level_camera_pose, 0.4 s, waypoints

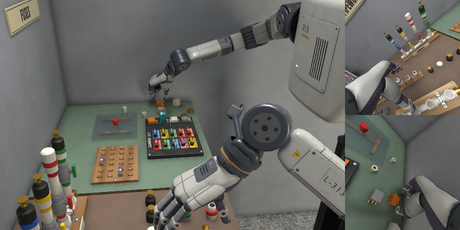R -60 578 1307, 7 97 25, -96 0 27, 22, tips 15 21 124, 15 73 125, 6 43 75, -10 40 66, -21 39 60. L 38 426 416, 0 100 -1, 99 0 12, 96, tips 15 12 123, 21 -106 124, 4 -106 125, -13 -107 122, -28 -104 102. Base. Camera 629, 0 46 89, 100 0 0
R485645577507597525404500527022t500500500i500500500m500500500r500500500l500500500 L509606354500600499599500512096t500500500i500500500m500500500r500500500l500500500 B500500500

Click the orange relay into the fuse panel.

R486652579508597525405501530022
